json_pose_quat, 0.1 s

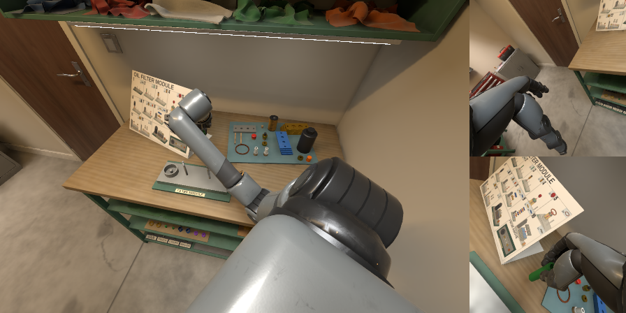R 560 -371 160, 1 0 -100, 72 -70 0, 9, tips 16 32 122, 24 56 124, 6 59 125, -14 43 57. L 542 272 254, 0 0 -100, -100 0 0, 96, tips 17 13 122, 29 -106 123, 6 -107 125, -18 -107 121. Base. Head -48 48. Camera 103 -58 624, 45 -50 -74, -74 -67 0
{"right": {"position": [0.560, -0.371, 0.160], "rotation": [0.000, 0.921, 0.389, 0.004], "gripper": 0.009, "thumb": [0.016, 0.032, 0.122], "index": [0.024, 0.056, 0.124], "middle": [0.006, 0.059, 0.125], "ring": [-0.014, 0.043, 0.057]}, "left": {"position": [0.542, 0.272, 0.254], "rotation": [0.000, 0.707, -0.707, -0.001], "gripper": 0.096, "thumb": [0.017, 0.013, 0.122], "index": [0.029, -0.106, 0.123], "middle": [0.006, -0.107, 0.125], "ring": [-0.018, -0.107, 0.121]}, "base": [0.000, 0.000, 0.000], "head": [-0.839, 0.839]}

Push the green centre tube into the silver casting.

{"right": {"position": [0.568, -0.319, 0.165], "rotation": [-0.002, 0.921, 0.390, 0.003], "gripper": 0.000, "thumb": [0.021, 0.068, 0.105], "index": [0.023, 0.039, 0.116], "middle": [0.006, 0.039, 0.113], "ring": [-0.013, 0.042, 0.056]}}
